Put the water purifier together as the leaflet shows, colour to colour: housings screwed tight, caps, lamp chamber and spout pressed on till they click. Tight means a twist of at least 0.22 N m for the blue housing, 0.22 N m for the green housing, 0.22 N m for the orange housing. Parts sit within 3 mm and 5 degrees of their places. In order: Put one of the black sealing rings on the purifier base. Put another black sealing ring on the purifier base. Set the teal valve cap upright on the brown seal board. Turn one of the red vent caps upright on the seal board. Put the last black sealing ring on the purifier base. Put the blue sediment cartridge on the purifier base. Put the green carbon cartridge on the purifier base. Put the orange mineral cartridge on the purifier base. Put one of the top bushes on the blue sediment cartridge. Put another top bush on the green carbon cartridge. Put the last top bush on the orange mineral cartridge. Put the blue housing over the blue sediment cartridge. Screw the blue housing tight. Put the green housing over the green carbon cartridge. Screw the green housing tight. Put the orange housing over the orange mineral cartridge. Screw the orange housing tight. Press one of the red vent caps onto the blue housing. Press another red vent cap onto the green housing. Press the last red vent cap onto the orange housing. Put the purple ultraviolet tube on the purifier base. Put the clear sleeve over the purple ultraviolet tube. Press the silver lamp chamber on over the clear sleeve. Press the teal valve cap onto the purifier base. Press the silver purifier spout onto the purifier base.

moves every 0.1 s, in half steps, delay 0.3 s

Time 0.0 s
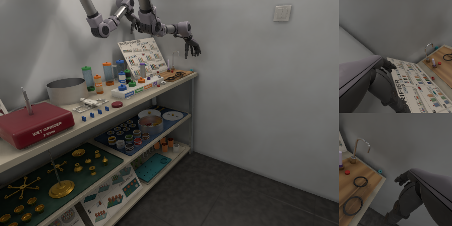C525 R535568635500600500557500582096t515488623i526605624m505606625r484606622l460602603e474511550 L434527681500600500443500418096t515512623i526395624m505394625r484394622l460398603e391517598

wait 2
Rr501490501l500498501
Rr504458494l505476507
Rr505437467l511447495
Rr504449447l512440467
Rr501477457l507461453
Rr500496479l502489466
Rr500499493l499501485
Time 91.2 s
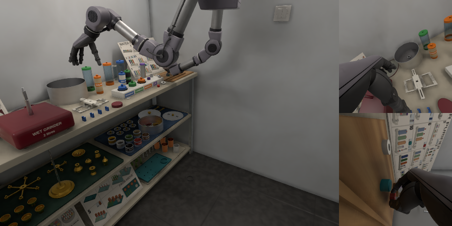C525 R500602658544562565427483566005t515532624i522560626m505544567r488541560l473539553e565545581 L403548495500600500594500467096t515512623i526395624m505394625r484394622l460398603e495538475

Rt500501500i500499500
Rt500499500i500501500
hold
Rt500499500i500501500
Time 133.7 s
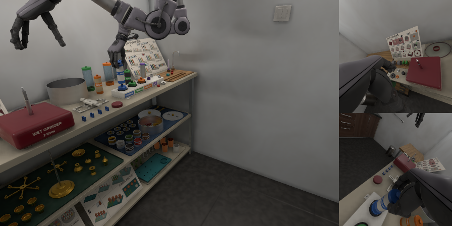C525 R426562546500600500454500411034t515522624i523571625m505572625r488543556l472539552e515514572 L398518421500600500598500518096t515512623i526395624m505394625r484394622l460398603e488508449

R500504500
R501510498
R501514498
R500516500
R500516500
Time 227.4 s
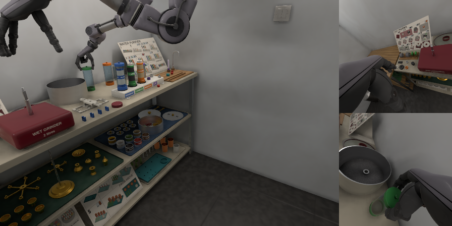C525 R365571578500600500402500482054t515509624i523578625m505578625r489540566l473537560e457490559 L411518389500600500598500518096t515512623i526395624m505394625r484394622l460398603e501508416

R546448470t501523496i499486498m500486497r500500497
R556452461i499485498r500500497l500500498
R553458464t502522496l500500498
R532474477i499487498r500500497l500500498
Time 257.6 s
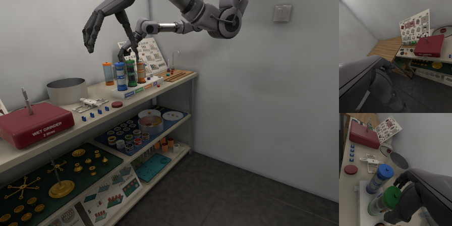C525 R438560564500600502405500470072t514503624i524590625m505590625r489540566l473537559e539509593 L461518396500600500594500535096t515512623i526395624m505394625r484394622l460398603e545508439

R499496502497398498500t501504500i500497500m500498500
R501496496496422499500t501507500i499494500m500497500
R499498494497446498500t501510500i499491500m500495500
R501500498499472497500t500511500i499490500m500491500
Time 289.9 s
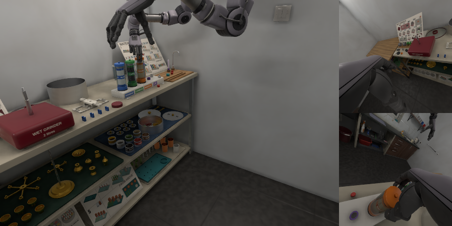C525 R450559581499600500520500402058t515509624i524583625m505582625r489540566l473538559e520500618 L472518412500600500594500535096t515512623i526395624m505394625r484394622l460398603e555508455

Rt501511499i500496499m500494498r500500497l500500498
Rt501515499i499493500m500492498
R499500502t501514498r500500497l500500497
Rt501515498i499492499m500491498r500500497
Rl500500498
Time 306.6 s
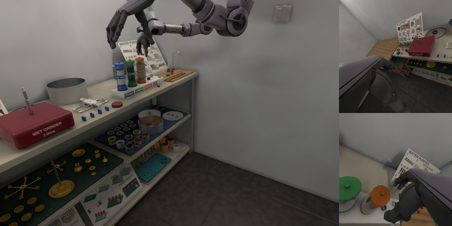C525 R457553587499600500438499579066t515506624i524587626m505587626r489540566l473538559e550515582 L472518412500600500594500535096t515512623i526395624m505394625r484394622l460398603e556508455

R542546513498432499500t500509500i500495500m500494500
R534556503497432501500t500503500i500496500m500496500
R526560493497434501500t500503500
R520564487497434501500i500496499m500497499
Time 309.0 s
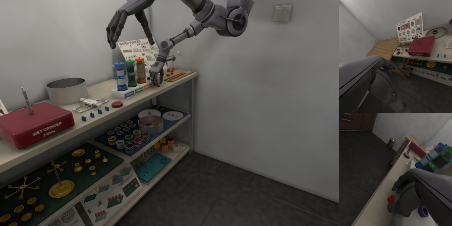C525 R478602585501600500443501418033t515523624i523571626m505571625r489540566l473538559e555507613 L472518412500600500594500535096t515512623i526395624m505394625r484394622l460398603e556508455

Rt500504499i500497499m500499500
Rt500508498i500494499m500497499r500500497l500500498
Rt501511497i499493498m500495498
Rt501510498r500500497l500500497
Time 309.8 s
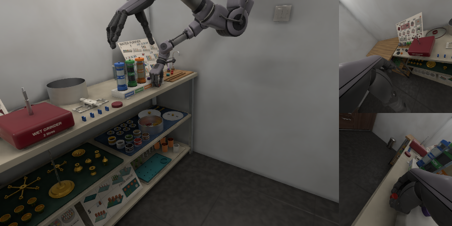C525 R478605585501600500443501418013t515535623i522562625m505563624r489540563l473538557e553508612 L472518412500600500594500535096t515512623i526395624m505394625r484394622l460398603e556508455

R499476497l500501498
R498454492r500501497l500501498
R494432479t501509497r500501498l500501498
R490416467t501506499i500496499m500498500r500501498l500501498
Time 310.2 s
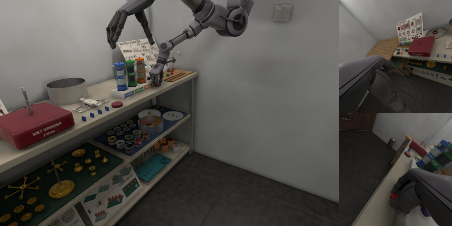C525 R478604585501600500443501418012t515535623i522561625m505562624r488541559l473538554e553508612 L472518412500600500594500535096t515512623i526395624m505394625r484394622l460398603e556508455

R487408458t501507498i500495499r500501499
R487408455t502508498i500494499m500497499r500501499l500501499
R484404451t502510497i499493498m500496498
R480408451
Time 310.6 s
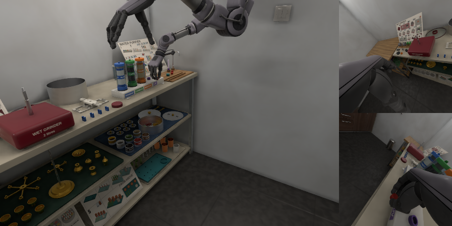C525 R476589580500600500443501418012t515534624i522561625m505562624r488542556l472539552e558505615 L472518412500600500594500535096t515512623i526395624m505394625r484394622l460398603e556508455

R467414449t501511497i499493498m500495499
R450422448m500496499
R434438451
R421450453500500500500t501508498
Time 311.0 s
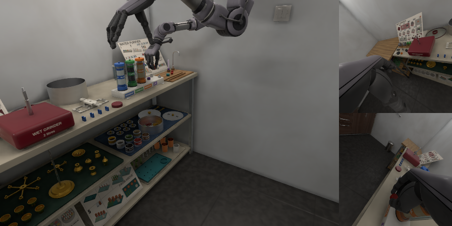C525 R473569570500600500443501418011t515534624i522560625m505562624r488543556l472540551e560505615 L472518412500600500594500535096t515512623i526395624m505394625r484394622l460398603e556508455

R412466456t501506498i500495498m500497499
R406476457t501507498
R402478459m500498499
R402478459t501509497m500497499
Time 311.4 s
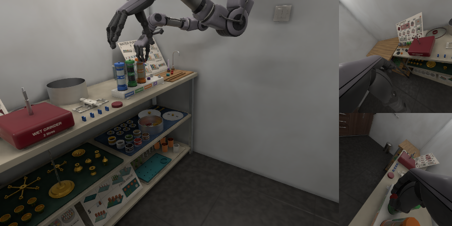C525 R458557560500600500443501418012t515534624i522560625m505562624r488543555l472540551e549510606 L472518412500600500594500535096t515512623i526395624m505394625r484394622l460398603e556508455

R410482462t501510497i500494499
R419486466t501511496i499493498m500496498
R438494474t501511497
R459502482m500495499
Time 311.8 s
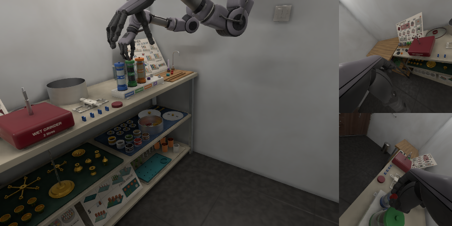C525 R438553551501600500443501418012t515534624i522560625m505562625r488543555l472540551e530512592 L472518412500600500594500535096t515512623i526395624m505394625r484394622l460398603e555508455

R481506492m500495499
Rt501507498i500495498m500497499
hold
hold
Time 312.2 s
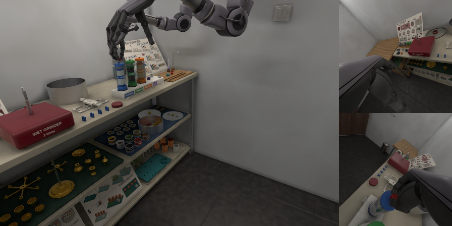C525 R426552546501600500443501418011t515534624i522560625m505561625r488543556l472540551e517510582 L472518412500600500594500535096t515512623i526395624m505394625r484394622l460398603e555508455

Rt501508498i500495499
R501502498
R503506499
R503508499
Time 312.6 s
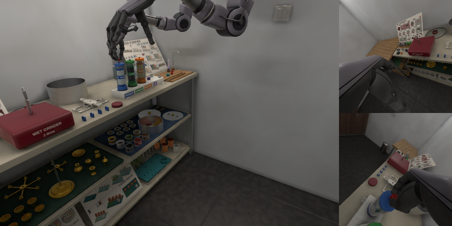C525 R426552546501600500443501418012t515534624i522560625m505561625r488543555l472540551e516509582 L472518412500600500594500535096t515512623i526395624m505394625r484394622l460398603e556508455

R500508500
R500510500
R500510500
R500508500
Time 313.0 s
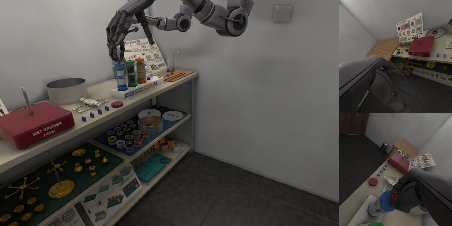C525 R426553546500600500443501418012t515534624i522560626m505561625r488543555l472540551e517510582 L472518412500600500594500535096t515512623i526395624m505394625r484394622l460398603e556508455

hold
R500500500
hold
Rt501511496i500494498m500496498r500500501
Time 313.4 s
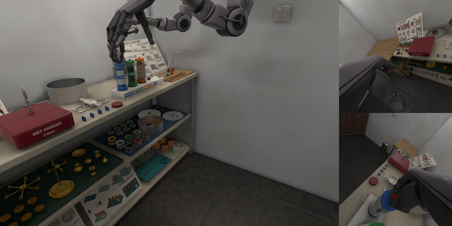C525 R426555546501600500443501418012t515534624i522560625m505561625r488543555l472540551e517510581 L472518412500600500594500535096t515512623i526395624m505394625r484394622l460398603e556508455

Rt502518494i499490497m500493497
R500502500t502521492i499489496m500491496
R500506500i499488496
R500510500
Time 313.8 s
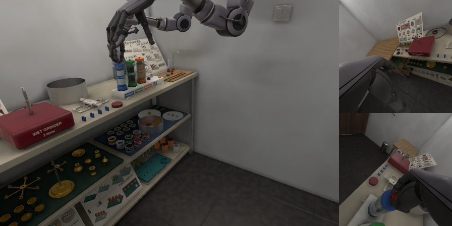C525 R426555546500600500443501418011t515534624i522560625m505561624r488543556l472540551e517510581 L472518412500600500594500535096t515512623i526395624m505394625r484394622l460398603e556508455

R500512500t502522491m500490496r500500499
R500516500t503526489i499486495m500489496
Rt503529487i499485494m500488495
R500500500500500500500
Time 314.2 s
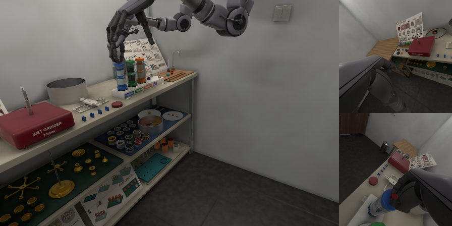C525 R426555546500600500443500418010t515535624i522559625m505561624r488543556l472540551e517510581 L472518412500600500594500535096t515512623i526395624m505394625r484394622l460398603e556508455

hold
Ri499485494m500488494
hold
hold
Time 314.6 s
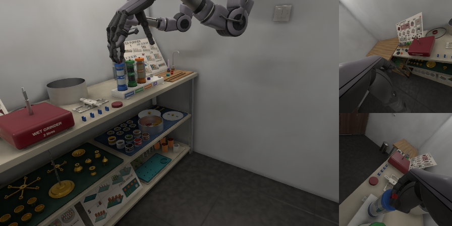C525 R426556546500600500443500418009t515534624i521558625m505560624r488543555l472540551e517510581 L472518412500600500594500535096t515512623i526395624m505394625r484394622l460398603e556508455

hold
R500500500
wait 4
Rt502515495i499492497m500493497
Rt500499500i500499500m500499500
Ri500501500m500501500
hold
Rt500500499i500501500m500501500
Ri500501500m500501500
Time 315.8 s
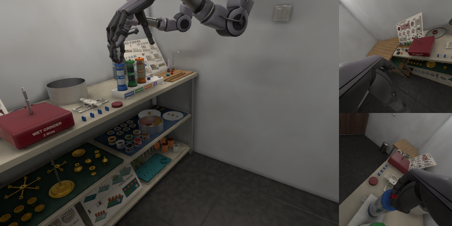C525 R426555546500600500443500418012t515532624i522559625m505560624r488543555l472540551e517510582 L472518412500600500594500535096t515512623i526395624m505394625r484394622l460398603e556508455

Rt500495500i500505500m500505500r500500501
Rt500491500i501511499m500511500r500498505l500499504
Rt500492501i501509500m500510501r500497506
Rt500496501i500505500m500505501r500498507l500499504
Rm500499501r500499505l500499504
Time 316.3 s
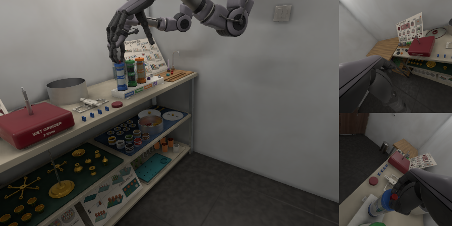C525 R426556546500600500443500418019t515530624i522563625m505564624r488543556l472540551e517510581 L472518412500600500594500535096t515512623i526395624m505394625r484394622l460398603e556508455

Rr500500504l500499504
R502488504500502500500
R508470510500506500500
R520464532500516500500r500500501
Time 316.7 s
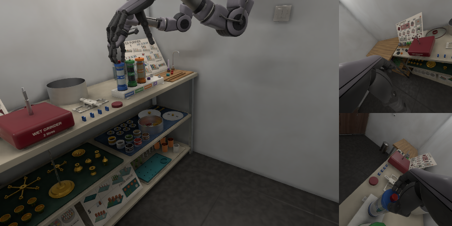C525 R426556546500600500443500418032t515523625i523570625m505571625r489540564l473538557e517510581 L472518412500600500594500535096t515512623i526395624m505394625r484394622l460398603e556508455

R538474561501526498500
R555490587501534498500t500499500i500501500m500501500
R561500593500536500500
R563506597500538500500
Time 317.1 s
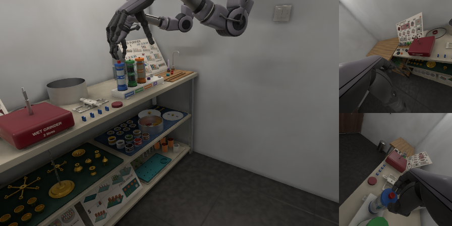C525 R429550550500600500437500423031t515524625i523570625m505570626r489540566l473538559e520510585 L472518412500600500594500535096t515512623i526395624m505394625r484394622l460398603e556508455

R563508597500538500500
R563508597500538500500l500500501
R563506597500538500500
R561508593500536500500
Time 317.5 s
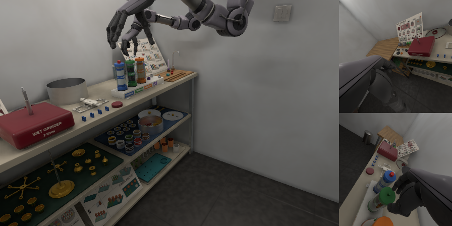C525 R442550570500600500419501442033t515523625i523571625m505571626r489540566l473538559e535510605 L472518412500600500594500535096t515512623i526395624m505394625r484394622l460398603e556508455

R562512594500536500500
R561518593500538500500
R560524590500538500500
R560534590500538500500
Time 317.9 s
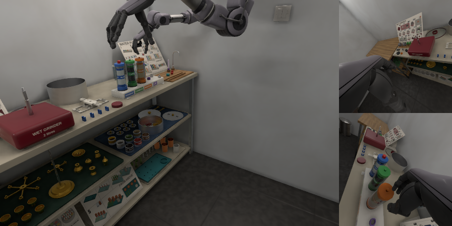C525 R455551590500600500406500466033t515523625i523571625m505571626r489540566l473538560e550497629 L472518412500600500594500535096t515512623i526395624m505394625r484394622l460398603e556508455

R559544589500538500500
R555550584500538500500
R554556581500538500500
R556560582500538500500
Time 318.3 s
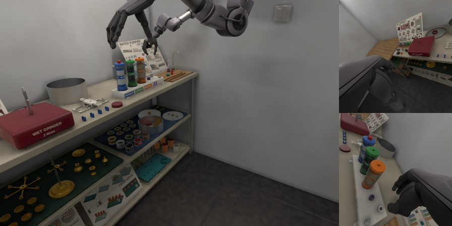C525 R468557609500600500400500492033t515523625i523571625m505571626r489540566l473538560e559479645 L472518412500600500594500535096t515512623i526395624m505394625r484394622l460398603e556508455

R552558580500536500500
R555558584500538500500
R556558582500538500500
R556558582500540500500
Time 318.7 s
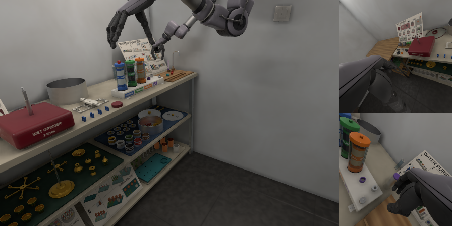C525 R479569626501600500402501519033t515523625i523571625m505571626r489540566l473538560e566475647 L472518412500600500594500535096t515512623i526395624m505394625r484394622l460398603e556508455

R552556580500538500500
R551556579502536501500
R550556574502534501500
R538550559500528500500
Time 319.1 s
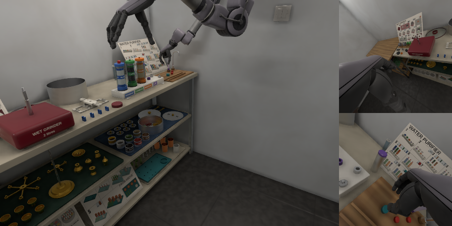C525 R490581643501600499411501545033t515523625i523571625m505571626r489540566l473538560e571477644 L472518412500600500594500535096t515512623i526395624m505394625r484394622l460398603e556508455

R527540539500520500500
R513528523500512500500
R506514509500506500500
R501502503
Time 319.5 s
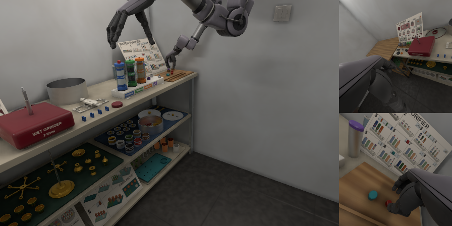C525 R499592657500600499423501564033t515523625i523571625m505571626r489540566l473538560e572483639 L472518412500600500594500535096t515512623i526395624m505394625r484394622l460398603e556508455

hold
hold
R498504496503500499500
R497510493
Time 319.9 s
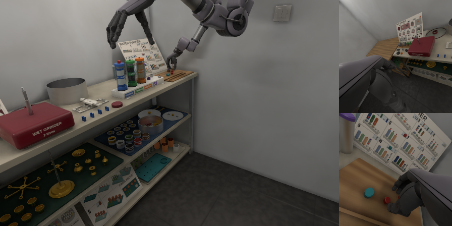C525 R501594659500600499426501567033t515523625i523571625m505571626r489540566l473538560e572485637 L472518412500600500594500535096t515512623i526395624m505394625r484394622l460398603e556508455

R497518493
R499524497
R500528500
R501530498t500503500i500499500m500498500
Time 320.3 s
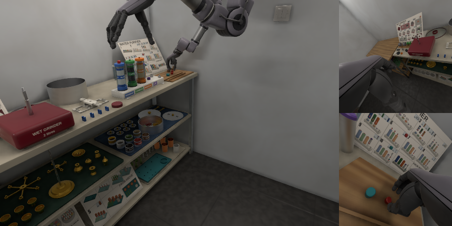C525 R500596658500600500426500567033t515523625i523571625m505571626r489540566l473538560e572487636 L472518412500600500594500535096t515512623i526395624m505394625r484394622l460398603e556508455

R501522498t500505500i500496500m500494500
R500512500m500495500
R499504502i500496500
Rt500505499i500499500m500498499l500500499
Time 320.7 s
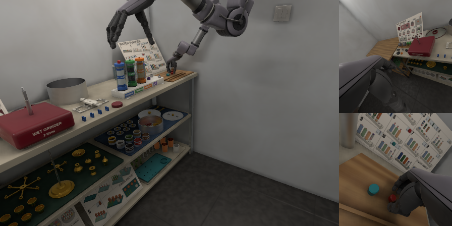C525 R501602658500600500426500567031t515524625i523571625m505570626r489540566l473538560e570491632 L472518412500600500594500535096t515512623i526395624m505394625r484394622l460398603e556508455

Rt500501500i500498500m500499500l500499500
Rt500502500m500498500
Rt500504500i500496500m500495500
Rt500505500i500496500m500495500
Rt500505500i500495500m500495500
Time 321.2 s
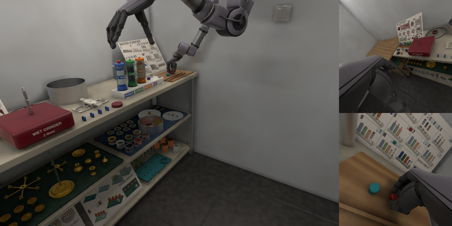C525 R500603658500600500426500567021t515530624i522567625m505565625r489540566l473538559e569492631 L472518412500600500594500535096t515512623i526395624m505394625r484394622l460398603e556508455

Rt500500499i500495500m500500499
Rt500499499i500495500m500500499
Rt500506499i500499500m500497499
Rt501512498i500498499m500494499r500500498l500500498
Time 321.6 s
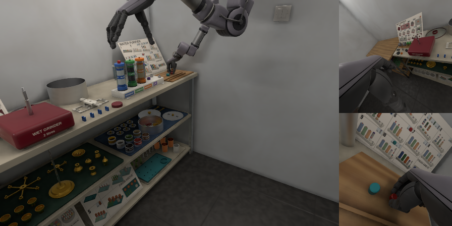C525 R500603658500600500426500567014t515532625i522562625m505561626r489540566l473537560e569492631 L472518412500600500594500535096t515512623i526395624m505394625r484394622l460398603e556508455

Rt501511498i500499499m500496499r500500497l500500497
Rt501510497i500497498m500495498
R498496499t501510497i500496498r500500497l500500497
R494476491500498500500m500494497r500500497
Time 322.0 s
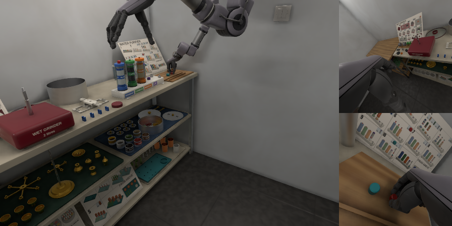C525 R500603658500600500426500567013t515533625i522561626m505560625r489540566l473537559e569492631 L472518412500600500594500535096t515512623i526395624m505394625r484394622l460398603e556508455

R486456481l500500498
R471446457500496500500r500500497l500500498
R457444435500494500500t501511497i500495499m500493498l500501498
R449444421500494500500t501512496m500493497r500501497l500501498
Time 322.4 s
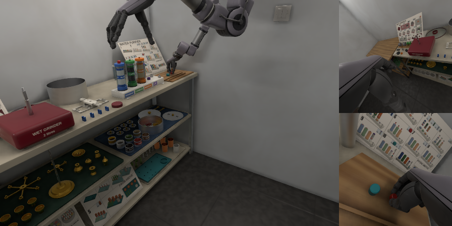C525 R500601658500600500425500567012t515534624i522561625m505561625r489540562l473537556e570491632 L472518412500600500594500535096t515512623i526395624m505394625r484394622l460398603e556508455

R445442416501494498500t501513496i500494499m500492497l500501498
R445444416501492498500r500501498
R442444414500492500500r500501498l500501499
R443446416500494500500r500501499
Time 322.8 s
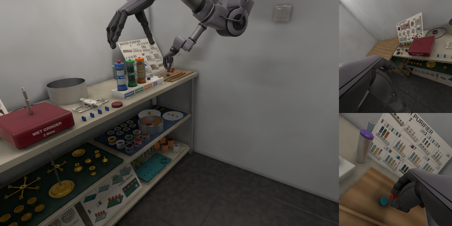C525 R492589646500600500423500564011t515534624i522561625m505560625r489540559l473538553e572487635 L472518412500600500594500535096t515512623i526395624m505394625r484394622l460398603e556508455

R444444415500494500500
R445444416500492500500r500501500l500501499
R444444418500492500500
R444446418500494500500
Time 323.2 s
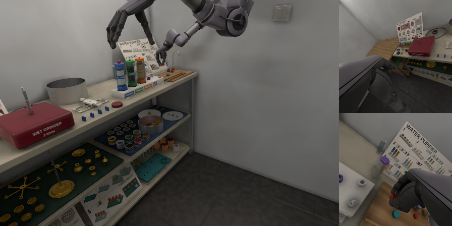C525 R480577628500600501420500560011t515534624i522561625m505560625r488542556l473539552e571491631 L472518412500600500594500535096t515512623i526395624m505394625r484394622l460398603e556508455

R442444414500494500500
R444446415500492500500
R444446415498492499500
R441452411498492499500
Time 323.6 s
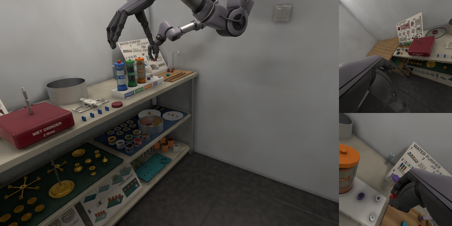C525 R469565611500600501417500556011t515534624i522561625m505560625r488543556l472540551e566501620 L472518412500600500594500535096t515512623i526395624m505394625r484394622l460398603e556508455

R438460409500494500500
R438472406500494500500
R438482406500494500500
R441492411500494500500
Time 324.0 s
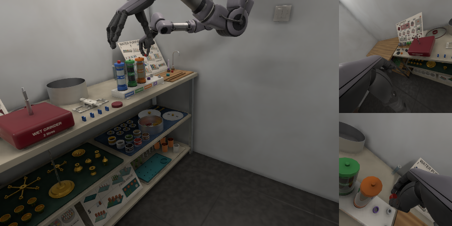C525 R457554593501600501414500552011t515534624i522561625m505560625r488543556l472540551e557511602 L472518412500600500594500535096t515512623i526395624m505394625r484394622l460398603e556508455

R447498417499494502500
R458508436499494502500
R473512458
R487510480t500512496
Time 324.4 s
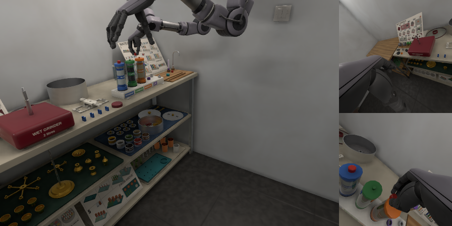C525 R444550573501600501412500548011t515534624i522561625m505560625r488543556l472540551e545516578 L472518412500600500594500535096t515512623i526395624m505394625r484394622l460398603e556508455

Rt499510497i500495498
Rt499508497i500496498m500494497
hold
R499502502i500497499
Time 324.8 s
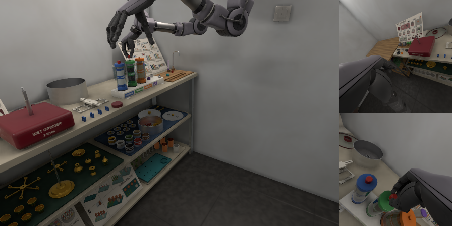C525 R438551563500600501411500546011t515534624i522561625m505560625r488543556l472540551e539515568 L472518412500600500594500535096t515512623i526395624m505394625r484394622l460398603e556508455

R501504503t501510498i500498500
R501506503
R502508501
R500508500
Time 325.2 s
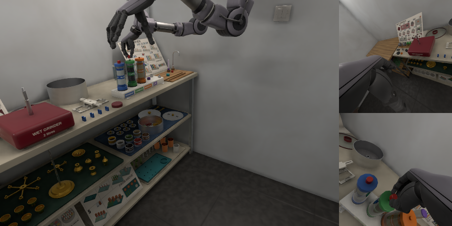C525 R438552563500600500411500546012t514533624i522560625m505560625r488543556l472540551e539515568 L472518412500600500594500535096t515512623i526395624m505394625r484394622l460398603e556508455

R500510500
R500510500i500496498m500493497
R503510499t501510496
Rt501512496i500496499m500492497
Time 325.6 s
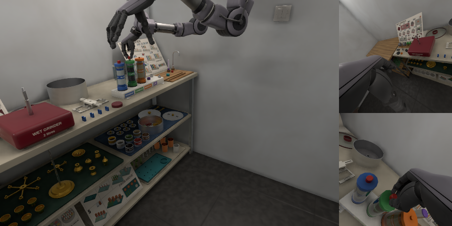C525 R438553564500600500411500546012t515534625i522561625m505560625r488543556l472540551e539515569 L472518412500600500594500535096t515512623i526395624m505394625r484394622l460398603e556508455

Rt501513496i500495499
R501506498t501512497
Rm500491496
Rt502520493i499490497m500487494l500500501
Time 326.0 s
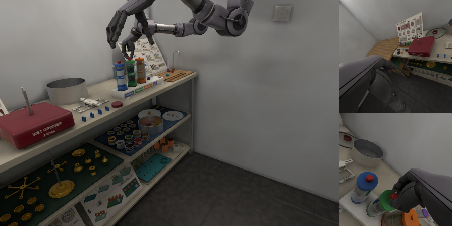C525 R438554564500600501411500546011t515534624i522561625m505560625r488543556l472540551e539515569 L472518412500600500594500535096t515512623i526395624m505394625r484394622l460398603e556508455

Rt503528488i499486495m500483492
R501510498t503529487m500483491
R501514498t504529487
R501516498l500500499
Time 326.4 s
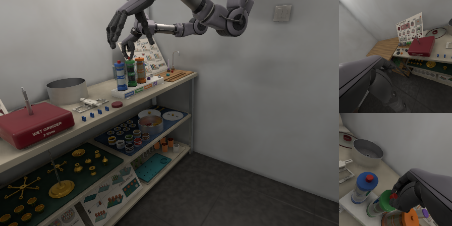C525 R438554564500600501411500546010t515534624i522560625m505560625r488543556l472540551e539515569 L472518412500600500594500535096t515512623i526395624m505394625r484394622l460398603e556508455

R503520499
R503526499
R504526498t505530487m500485494
R501500498500500500500
